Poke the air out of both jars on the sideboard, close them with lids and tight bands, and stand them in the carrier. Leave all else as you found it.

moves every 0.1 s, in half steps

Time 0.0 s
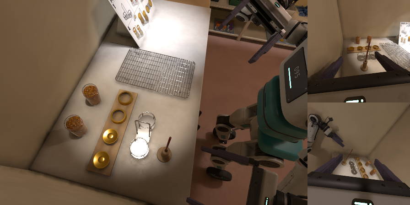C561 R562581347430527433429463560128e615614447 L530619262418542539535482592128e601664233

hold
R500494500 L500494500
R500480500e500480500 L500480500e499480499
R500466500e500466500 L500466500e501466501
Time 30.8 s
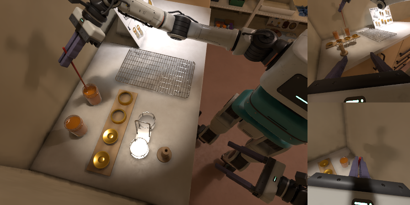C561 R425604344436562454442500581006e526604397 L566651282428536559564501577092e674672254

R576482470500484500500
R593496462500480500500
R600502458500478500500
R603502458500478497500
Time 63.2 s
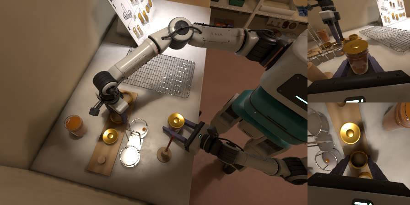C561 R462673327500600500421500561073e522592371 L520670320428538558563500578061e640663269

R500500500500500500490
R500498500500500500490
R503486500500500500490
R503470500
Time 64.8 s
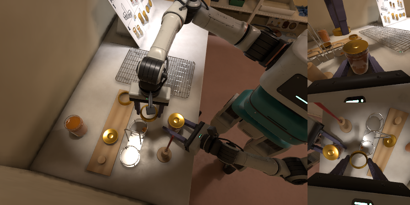C561 R500648320499600500400499509073e527579390 L520670320428538558563500578061e640663269

R588484483500462497500
R588484483500462497500
R584486484500466497500
R574494485500470497500
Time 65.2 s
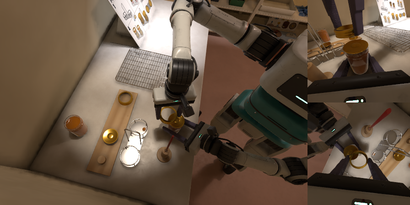C561 R519645316499600500402499482073e528577391 L520670320428538558563500578061e640663269

R550508489499478499500
R527520494499488499500
R511522498
R503518500
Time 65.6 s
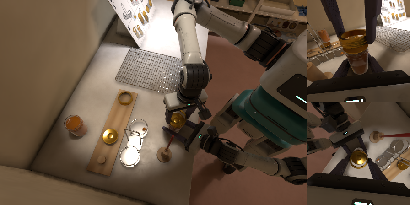C561 R526648315500600500404500471073e527578390 L520670320428538558563500578061e640663269

R500508500500500500500
hold
R500500500
hold
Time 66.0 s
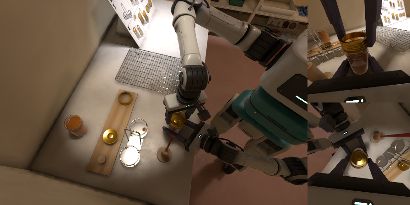C561 R526649315500600500404500471073e527578390 L520670320428538558563500578061e640663269

hold
R500502500
R501504499
R501506499
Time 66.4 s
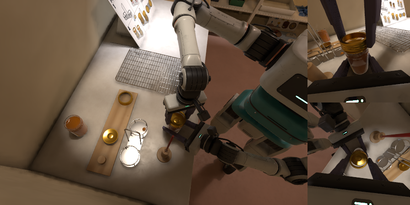C561 R526649315500600500404500471073e527578390 L520670320428538558563500578061e640663269

R500508500
R500508500
R500506500
R500504500
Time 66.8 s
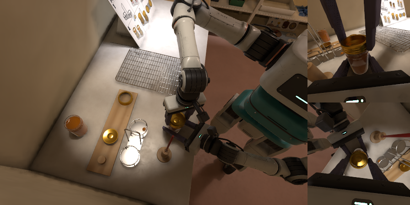C561 R526651315500600500404500471073e527579390 L520670320428538558563500578061e640663269

hold
hold
hold
hold
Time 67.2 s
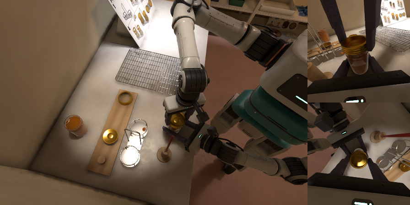C561 R526651315500600500404500471073e527579390 L520670320428538558563500578061e640663269

R501502501
R501506501
R500508500
R501508499
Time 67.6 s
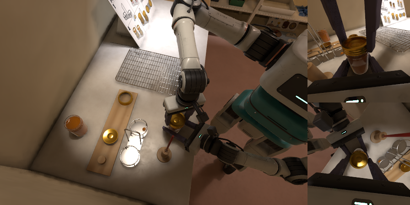C561 R526652315500600500404500471073e527579390 L520670320428538558563500578061e640663269

R503508500500506500500
R503506500500542500500e501492499
R503504500500582500500
R503504500500600500500
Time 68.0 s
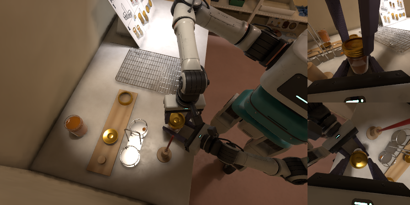C561 R526653315499600500400499501073e527578390 L520670320428537558563500578061e640663269

R503504500500604500500e503492500
R503504500499604499500
R503504500499604499500
R503504500500604500500e503490500
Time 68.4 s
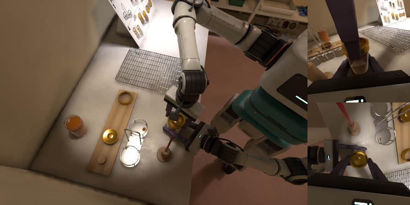C561 R526653315500600500429500571073e527577390 L520670320428537558563501578061e640664269

R503502500500604500500e500498500
R503502500500604500500
R503502500499604499500
R503502500499602499500
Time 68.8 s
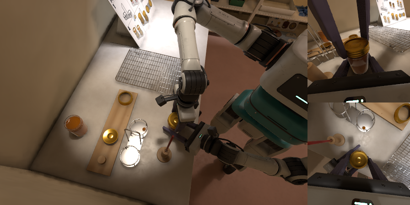C561 R526653315500600500499500600073e528577389 L520670320428537558563501578061e640663269

R503502500500602500500
R503502500500604500500
R501500499500604500500
R501500499500602500500e503488497
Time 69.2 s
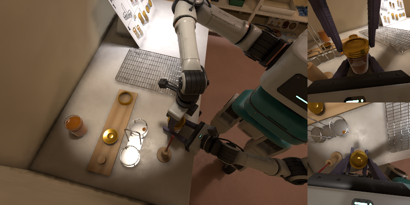C561 R526653315500600500569500572073e528576389 L520670320428537558563500578061e640663269

R501500499499596499500
R501500499499560499500
R503502500
R501502499500504500500
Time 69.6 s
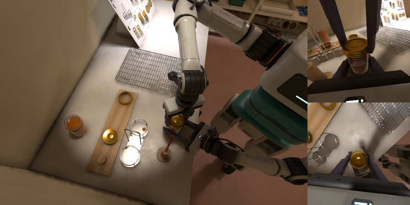C561 R526654315500600500594500534073e528575389 L520670320428538558563500578061e640663269

R501500499500500500500
hold
hold
R503502500499500499513
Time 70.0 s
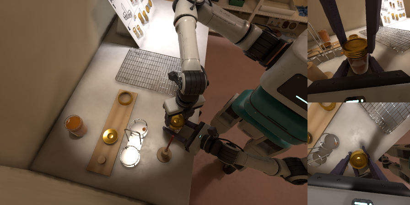C561 R526654315500600500594500534073e528575389 L520670320428537558563500578061e640663269

hold
R501502499500498500500
hold
hold
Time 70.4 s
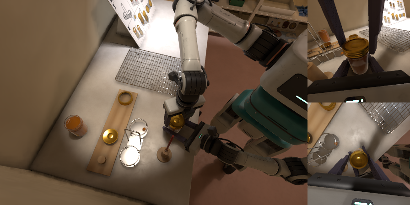C561 R526654315500600500594500534086e528575389 L520670320428537558563500578061e640663269

hold
R501498501500476500500
R501498501500432500500e500502503
R500500500500402500500
